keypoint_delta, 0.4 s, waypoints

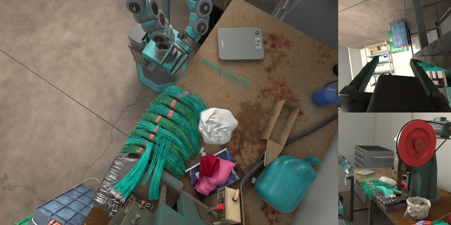R -10 775 350, -61 42 -68, 64 -25 -73, 80. Camera 1505, 0 99 15, 100 0 0

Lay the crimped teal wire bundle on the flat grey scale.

R485391453538549502485484501
